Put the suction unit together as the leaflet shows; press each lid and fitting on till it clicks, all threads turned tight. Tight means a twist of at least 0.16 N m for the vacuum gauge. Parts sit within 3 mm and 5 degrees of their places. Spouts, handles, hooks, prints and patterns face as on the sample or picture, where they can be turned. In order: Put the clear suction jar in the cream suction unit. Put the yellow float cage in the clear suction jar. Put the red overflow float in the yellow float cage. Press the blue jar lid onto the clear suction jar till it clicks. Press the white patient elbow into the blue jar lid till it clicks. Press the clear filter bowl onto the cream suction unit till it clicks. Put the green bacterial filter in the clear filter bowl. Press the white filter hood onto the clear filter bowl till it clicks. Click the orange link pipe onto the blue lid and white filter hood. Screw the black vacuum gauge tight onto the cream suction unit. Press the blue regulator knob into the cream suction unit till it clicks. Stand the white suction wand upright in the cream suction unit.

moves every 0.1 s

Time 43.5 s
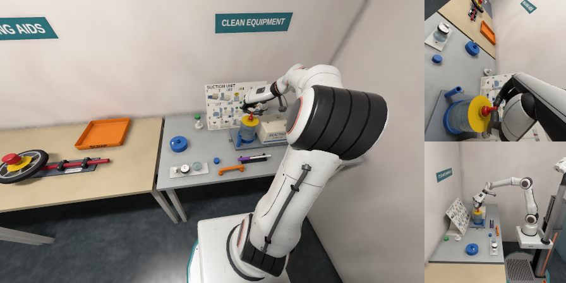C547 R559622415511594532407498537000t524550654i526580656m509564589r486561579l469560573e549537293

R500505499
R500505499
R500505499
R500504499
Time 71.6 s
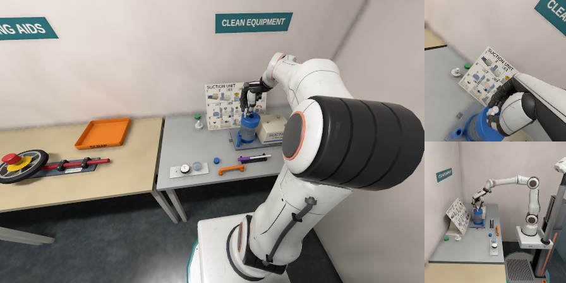C547 R550613410501600500475500597020t521545677i533582678m508590678r485561579l469559572e542533279

R500504499
R500505499
R500505499t499507498
R501504499
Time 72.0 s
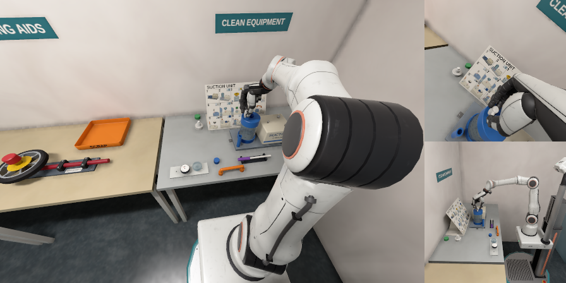C547 R550615410500600500474500597020t521545676i533582678m508590678r485561579l469559572e542533279

R500505499
R500505499
R500504499
R500504499
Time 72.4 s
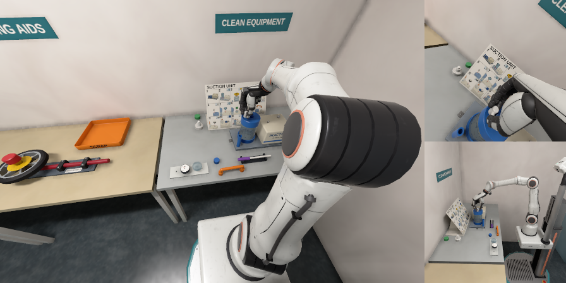C547 R550617410500600500474500597020t521545676i533582678m508590678r485561579l469559572e542533280

R500505499
R500504499
R500499499
Rt499509498
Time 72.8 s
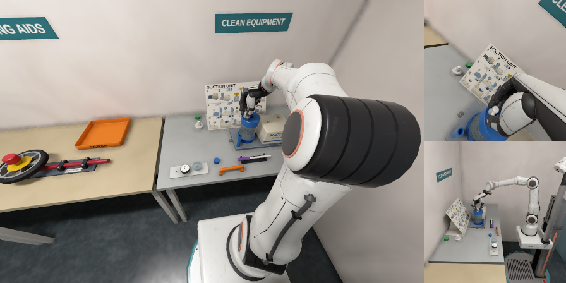C547 R550618410500600500474500597020t521545676i533582678m508590677r485561579l469559572e542534280

hold
Rm500493498
hold
hold
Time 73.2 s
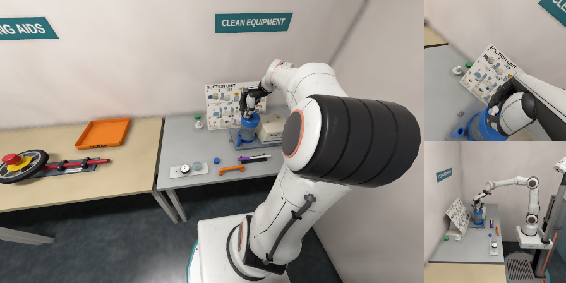C547 R550618410500600500474500597020t520545676i533582678m508590678r485561579l469559572e542534280

R500500499t500506498m500495498
R500501499t500502500m500498500
Rt500499500i500501500m500501500
R500501499500499500500t500499500i500502500
Rt500498500i500503500m500502500
R501499499t500498500i500503500m500502500
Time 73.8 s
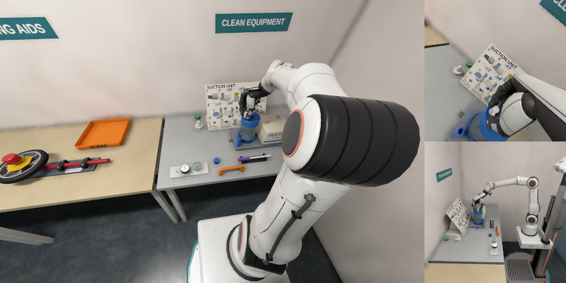C547 R550618410500600500474500596024t520543677i533584678m508592678r485561579l469559572e542534280

R501491499t500495500i500507500m500506500r500499502l500499502
R500483500t501497500i500509500
R500481503t501498500m501502500r500497508l501497507
R499485507m501498500r500498505l501499504
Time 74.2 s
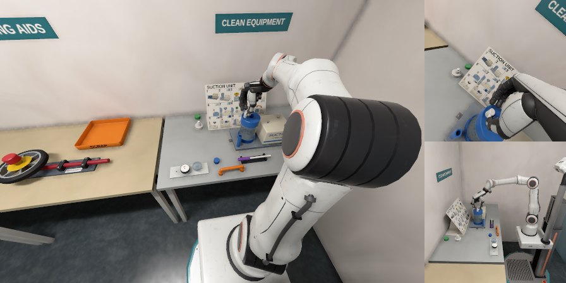C547 R550612411500600500474500596035t521539677i533593678m509597678r486559585l469557577e542533280

R498493513r500498509l501498508
R498498517m500498500r500499507
R498501518r500499506l501499506
R498500515r500500503
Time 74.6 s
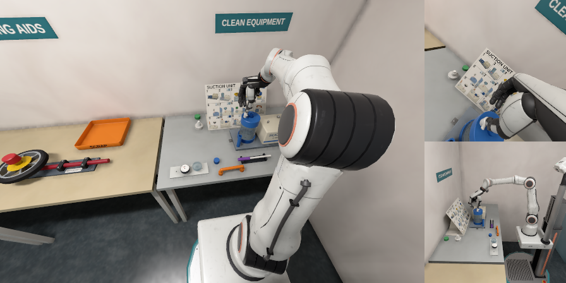C547 R549611418500600500473501596034t521539677i533594678m509594678r486557593l469555584e543535286

R499499508
R500499502
hold
hold
R500500499
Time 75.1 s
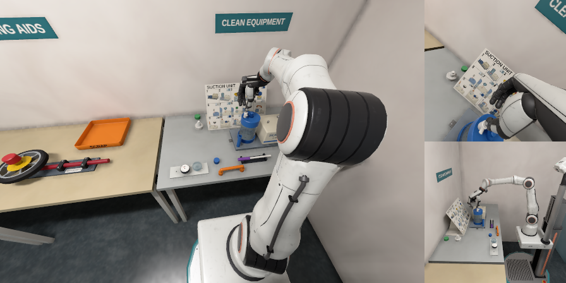C547 R548611419500600500474500596034t521539677i533594678m509594678r486557594l469556585e543535288

R500502499
R500505499
R500506499
R500508499
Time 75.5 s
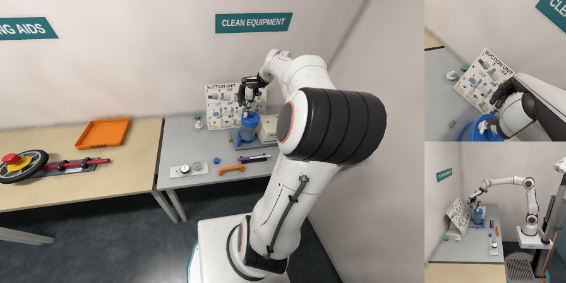C547 R548612420500600500474500596034t521539677i533594678m509594678r486557594l469556585e543535288

R500511499
R501513499
R501516499501500500500t500498501
R501517499
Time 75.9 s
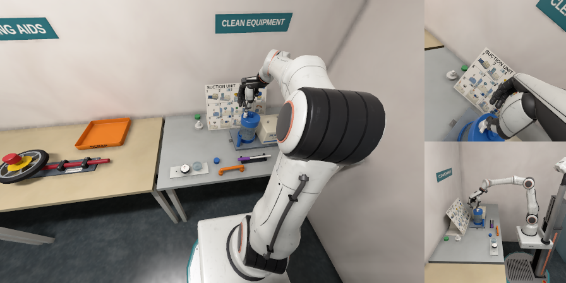C547 R548613420500600500474500597033t521540676i533594678m509594678r486557594l469556585e543536289

R500517499
Rt500497501
Rt500496501
hold
R500515500t500495502
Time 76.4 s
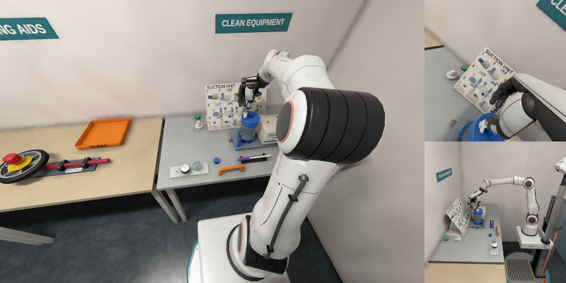C547 R549613420501600499474501597032t522541676i533594678m509594678r486557594l469556585e543536289

R500505500
R500496500t499495502
R500495499t500495501
R500495498t500498500
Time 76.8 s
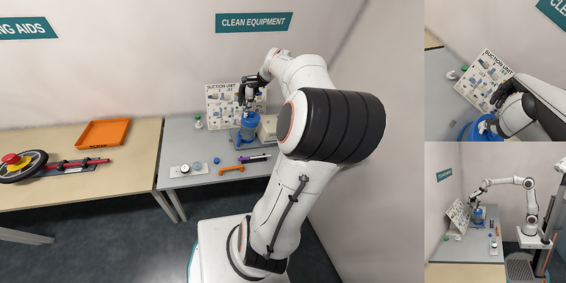C547 R548611419501600500474500596036t521536678i533594678m509594678r486557594l469556585e543535288

Rt500502499
hold
R499499499t500500499i500503500m500503500
R496496495500501500500t500493500i500508500m500508500
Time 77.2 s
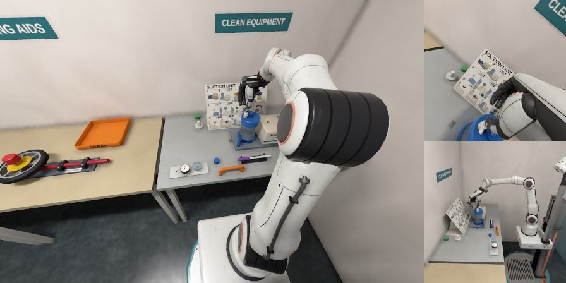C547 R548611419500600501474500597035t521538677i533595678m509595678r486557594l469556585e543535287

R490495490500503500500t500487500i500513500m500514500
R482500482500505500500t500488500i500512500m500512500
R476507475500506500500
R470513469500509500500
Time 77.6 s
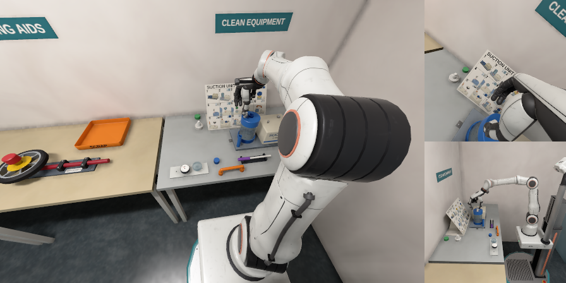C547 R541612412500600501480499598062t521525676i533608678m509609678r486557594l469556585e541533279

R467517466500511500500
R466519466500512500500
R467520467500513500500
R467520467499514500500
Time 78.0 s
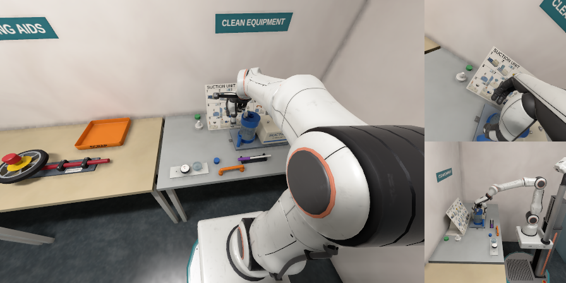C547 R527620398500600501499499600064t521524676i533609678m509609678r486557594l469556585e539532264

R469520469499514501500
R469521470499514501500
R469522470499514500500
R469522468499515500500
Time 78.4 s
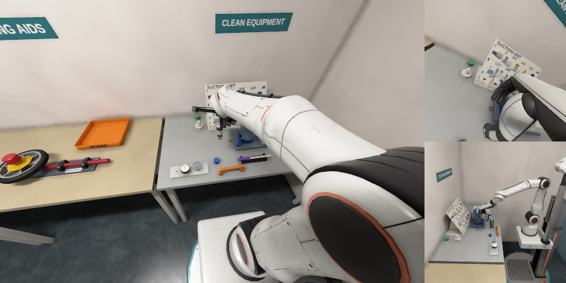C547 R514629385500600501520499598064t521524676i533609678m509609678r486557594l469556585e541533257

R468523468499515501500
R469524469499514501500
R468526468499515500500
R469526469499514500500
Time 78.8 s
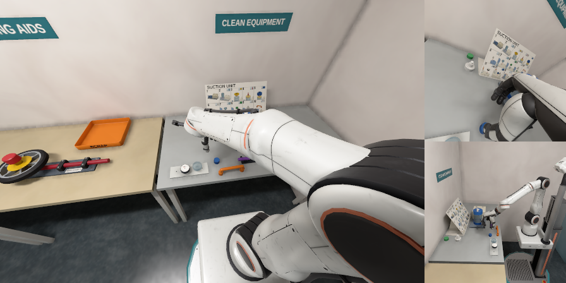C547 R500639371500600503541498591064t521524676i533609678m509609678r486557594l469556585e543532259

R469526469498513501500
R472526471498511501500
R474525474498509501500
R481523480498507501500
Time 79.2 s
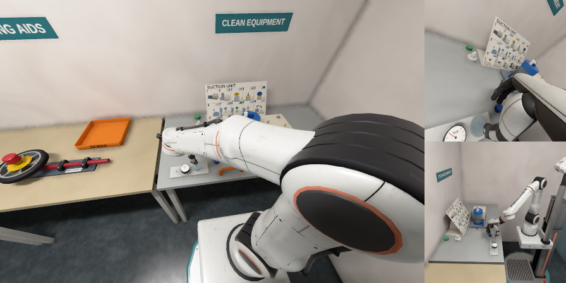C547 R487650359500600503556497583064t521524676i533609678m509609678r486557594l469556585e537532267

R487520486498505501500
R493513492498503501500
hold
hold
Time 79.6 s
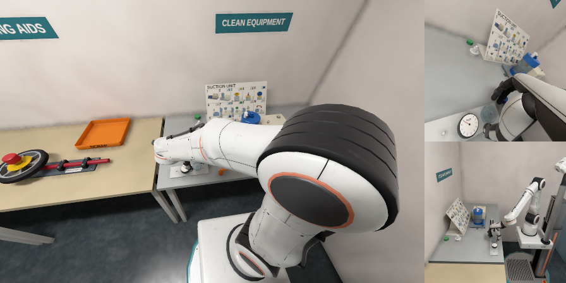C547 R483656355500600502560499580064t521524676i533609678m509609678r486557594l469556585e532533270

R501500500
hold
R501502500
R501508500
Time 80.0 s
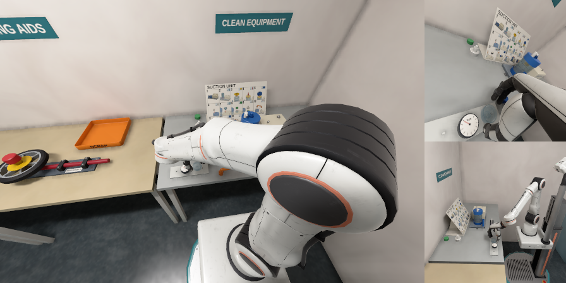C547 R483656355500600501560499580064t521524676i533609678m509609678r486557594l469556585e532533271

R502513500499500500500
R501514500
R501510500t500505500i500496500m500496500
R501506499t500506500i500495500m500495500
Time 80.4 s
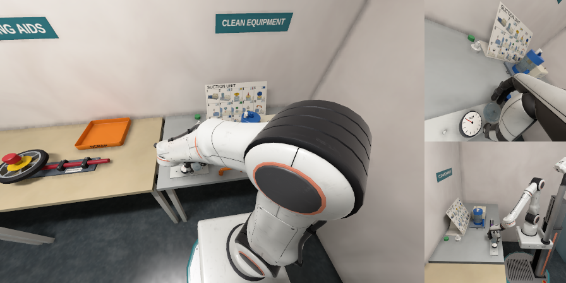C547 R483662355500600500560500580062t521525676i533608678m509609678r486557594l469556585e529533273

R501503499m500495500
Rt500504500i500495500m500495500
Rt500503500i500496500m500495500
Rt500503500i500496500m500495500
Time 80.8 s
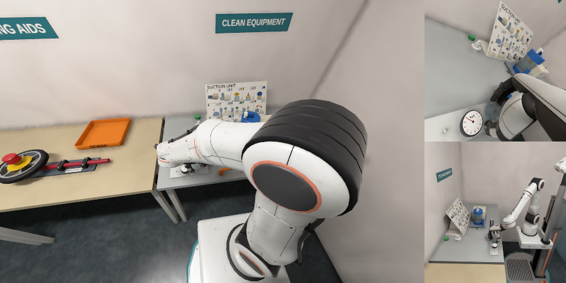C547 R483663355500600500560500580049t521531676i533602678m509601678r486557594l469556585e529533274

Rt500503500i500496500m500495500
Rt500499500i500495500m500499500
Rt500501500i500499500m500499500
Rt501514498i499496499m500494498r500500498l501500498
Rt502527494i499491498m499488496r500500496l501501496
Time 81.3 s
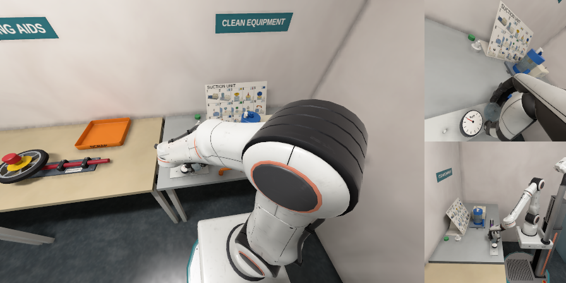C547 R483663355500600500560500580046t521532677i533599678m509599678r486557593l470556584e529533273

Rt503532491i499486496m499485494r500500496
Rr500500496l501501496
Rt502530492i498484496m500483495r500500496l501501497
Rr500501496l501501497
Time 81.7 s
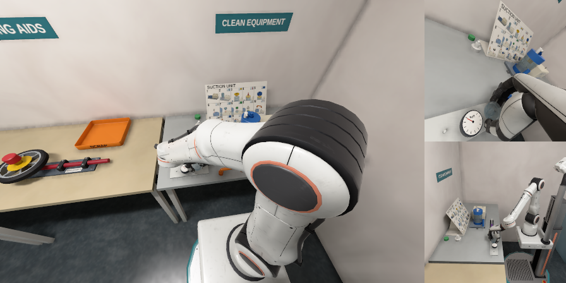C547 R483663355500600500560500580043t522534676i534599678m508598678r486557588l470557579e529533274

R501500501r500501496l500501497
R502499501
Rt501531491r500501496l500501497
hold
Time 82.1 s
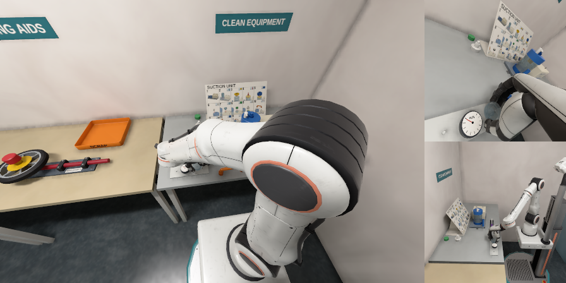C547 R483663355500600500560500580043t522534676i534598678m509598678r486558584l469558576e529533274

Rr500501496l500501497
hold
R501493499r499502498l500501498
R501483498
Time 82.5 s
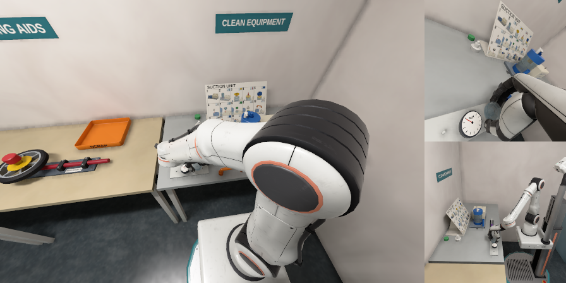C547 R484662355500600500560500580043t522534676i534598678m509598678r486559580l469559573e529533273

R508474495
R517469491
R529467495
R538466503
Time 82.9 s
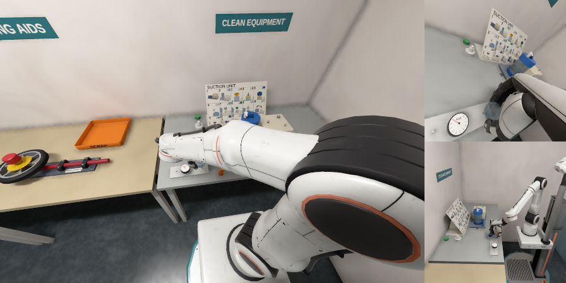C547 R488651353499600500560500580043t522534676i534598678m509598678r485560580l469560572e541532263

R543468511
R545470515
R546472518
R546474520
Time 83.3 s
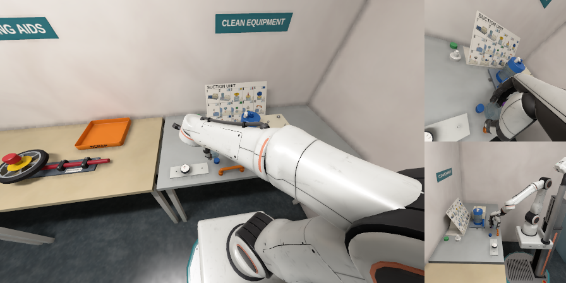C547 R509636359499600500559501580043t522534676i534598678m509598678r485560580l469560572e549534250

R546476522
R546476524
R545478524
R546479526
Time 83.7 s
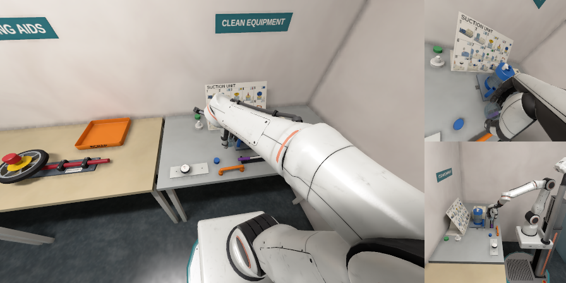C547 R528626368499600499559501580043t522534676i534598678m509598678r485560580l469560572e546535245

R547481527
R547482528
R547483529
R546485530
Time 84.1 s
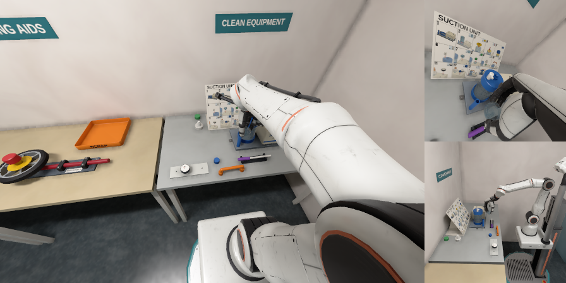C547 R547618380499600499559501580043t522534676i534598678m509598678r485560580l469560572e540533250

R545488530
R546490531
R546492533
R545496535
